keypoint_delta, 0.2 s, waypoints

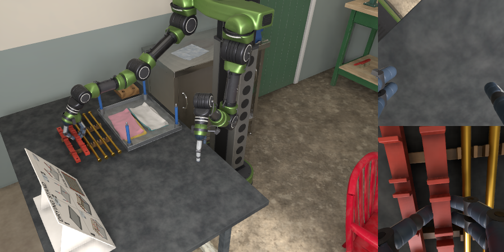R -570 1066 1318, 0 100 0, 83 0 56, 16, tips 0 -16 144, 12 17 147, -12 17 146. L 50 1031 1172, 0 100 0, -17 0 -99, 113, tips 0 66 146, 12 -64 146, -12 -64 147. Base. Camera 1918, 0 61 80, 100 0 0

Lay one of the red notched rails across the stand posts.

R500490500512499509487499493t500516493i500485494m500486495 L500500500t500499500i500500500m500500500 B500500500
